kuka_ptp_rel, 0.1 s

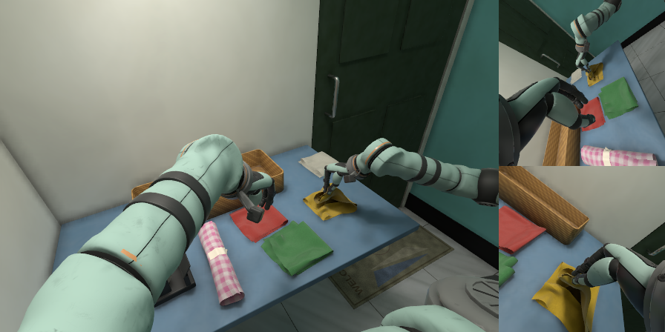R joints 55 22 -41 102 47 -100 95, 561 -1 857, 10 23 -97, 99 -1 10, 0, tips 10 32 106, 18 39 105, 3 42 107. L joints 83 105 -69 124 135 -53 -18, 439 274 1005, 10 -1 -99, -47 88 -6, 23, tips 12 -22 105, 18 -57 105, 4 -57 105. Torso joints 196. Base. Camera 88 427 1370, 77 -31 -56, -42 -91 -8

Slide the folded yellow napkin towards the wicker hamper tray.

R: PTP_REL {A1 -0.50, A2 0.88, A3 0.73, A4 0.68, A5 0.79, A6 1.23, A7 -0.82}
L: GRIP(22.9)
